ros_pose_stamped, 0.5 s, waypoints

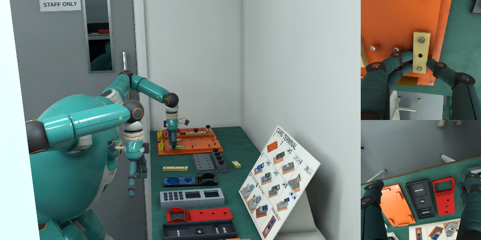R 325 -368 171, 0 1 -100, 0 100 1, 126, tips 0 -75 146, 12 74 147, -12 74 147. L 331 420 38, 0 6 -100, 21 -98 -6, 21, tips 0 17 144, 12 -20 147, -12 -21 146. Base. Camera 640 -1674 720, -12 96 -25, 99 12 -4
right_pose: {position: {x: 0.3255, y: -0.3679, z: 0.1707}, orientation: {x: -0.001, y: -1.000, z: -0.007, w: 0.001}}
right_gripper: {position: 0.1261}
right_thumb: {thumb_x: 0.0000, thumb_y: -0.0749, thumb_z: 0.1456}
right_index: {index_x: 0.0115, index_y: 0.0736, index_z: 0.1467}
right_middle: {middle_x: -0.0115, middle_y: 0.0736, middle_z: 0.1467}
left_pose: {position: {x: 0.3313, y: 0.4200, z: 0.0383}, orientation: {x: -0.994, y: -0.105, z: -0.002, w: 0.031}}
left_gripper: {position: 0.0207}
left_thumb: {thumb_x: 0.0000, thumb_y: 0.0175, thumb_z: 0.1438}
left_index: {index_x: 0.0115, index_y: -0.0201, index_z: 0.1467}
left_middle: {middle_x: -0.0115, middle_y: -0.0206, middle_z: 0.1462}
base: {forward: 0.0000, left: 0.0000, turn_left: 0.000}

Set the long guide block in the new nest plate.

right_pose: {position: {x: 0.3258, y: -0.3678, z: 0.1716}, orientation: {x: -0.001, y: -1.000, z: 0.000, w: 0.000}}
left_pose: {position: {x: 0.3344, y: 0.4006, z: 0.0654}, orientation: {x: -0.994, y: -0.104, z: -0.001, w: 0.031}}
left_gripper: {position: 0.0286}
left_thumb: {thumb_x: 0.0000, thumb_y: 0.0239, thumb_z: 0.1447}
left_index: {index_x: 0.0115, index_y: -0.0253, index_z: 0.1466}
left_middle: {middle_x: -0.0115, middle_y: -0.0247, middle_z: 0.1461}
base: {forward: 0.0002, left: 0.0004, turn_left: 0.000}
